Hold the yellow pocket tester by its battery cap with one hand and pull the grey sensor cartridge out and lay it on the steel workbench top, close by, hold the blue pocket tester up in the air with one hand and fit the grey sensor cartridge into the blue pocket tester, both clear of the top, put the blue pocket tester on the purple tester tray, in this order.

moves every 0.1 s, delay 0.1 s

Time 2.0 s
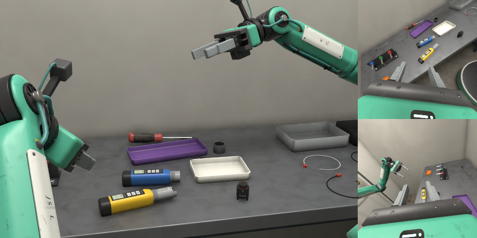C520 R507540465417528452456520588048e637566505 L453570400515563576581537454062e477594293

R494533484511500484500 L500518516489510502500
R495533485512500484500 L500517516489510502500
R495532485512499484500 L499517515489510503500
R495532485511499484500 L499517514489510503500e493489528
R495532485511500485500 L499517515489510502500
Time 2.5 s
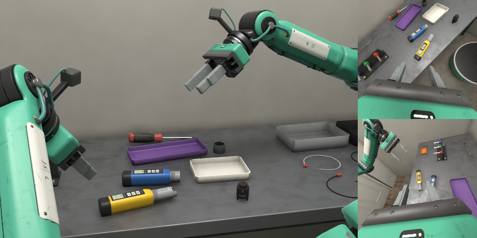C520 R504558457430560461460513591048e625560506 L452580409525578557568528432062e472587305

R495532485512500485500 L499517515489510502500
R495531485511500484500 L499517515489510502500e492480524
R496531485511500484500 L499517515489510502500e492477522
R496531486511499484500 L498517515489510502500e494478525
R496532486511499485500 L499516514489510502500e495478527
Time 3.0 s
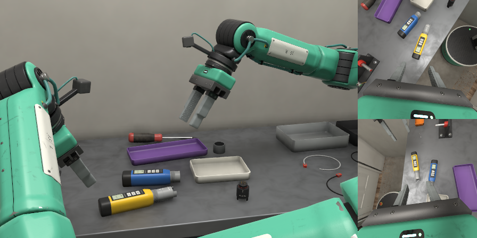C520 R501575449452584476463506593048e607557504 L451589418531589534552514416062e468579320

R493537486510500487500 L499514513490510503500e496477524
R492539487508500489500 L499512511491508503500e497478522
R492534491505500493500 L499510509493506502500e498481519
R494525495 L499507506496504501500e499487513
R497512497 L500503503
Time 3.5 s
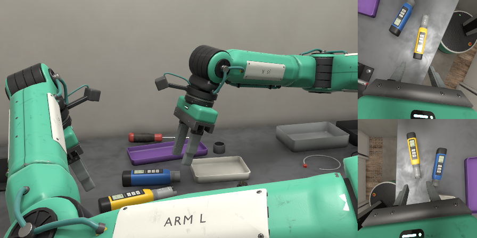C520 R496594443470595488463500593048e591558498 L450596424532594514538501407062e466567332

hold
R501500499 L501500499500500500500
hold
hold
hold
hold
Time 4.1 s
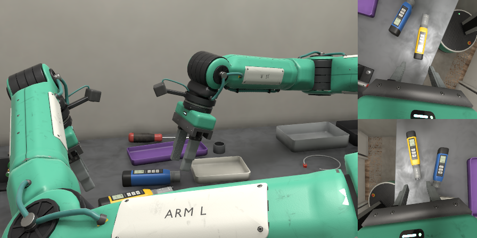C520 R496596443470594488463500593048e590560497 L450597425532594513537500407062e466566333

hold
L501501499
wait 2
R501502499 L502502500
R498509498 L505510501
R495517498 L507519502
R492523497 L508524502500501500500
R492524497 L509525502
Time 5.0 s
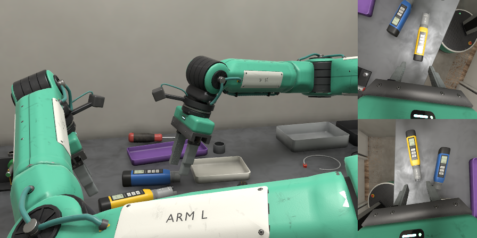C520 R495600442470595488463500593048e590561496 L452601425532594513537500407062e467568333

R492524496 L510525502
R493524496 L510525502
R493521498 L509523502
R494517498 L507519501
R497510498 L504511500
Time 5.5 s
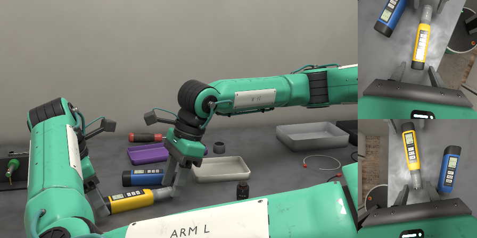C520 R490612441470595488463500593048e587567493 L456614426532594512536500407062e469575332

L502504500
hold
hold
R501500500500501500460 L501500499500501500460
R501500500500501500460 L501500499500501500460
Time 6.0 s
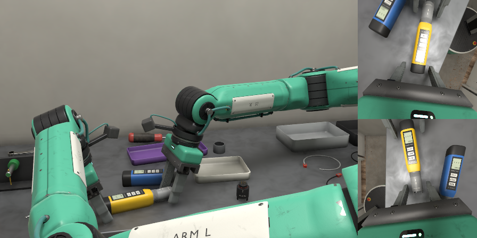C520 R489615441470595488463500593048e586569493 L457617427532594512536500407061e470576332

R501501500500500500460 L501500500500500500460
R500501499500500500473 L501500500500500500466
R500500499
R500495499 L501495500
R501490499 L501490500
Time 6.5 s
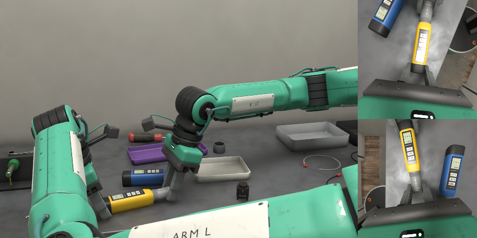C520 R489614441470595488464500593026e586569492 L457617427532594512536500407034e470576332

R502489500 L501488499
R504491500 L501490499
R507495502
R510498503 L499497499
R513500505 L498499498
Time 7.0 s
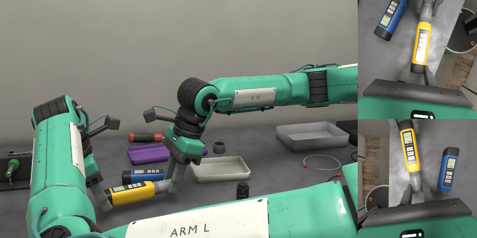C520 R490610441469594488464500593026e587567494 L458612427533594512535500406034e469574333

R516501506
R517501506
R513500504
R507500502
hold
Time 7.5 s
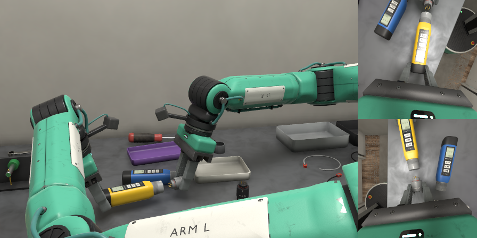C520 R496610443470595488464500593026e593566496 L457612427532594512536500407034e469574333

hold
hold
R502506496 L500503500500499500500
R502511494 L500507500
R502511494 L501509499
R502509497 L501509499
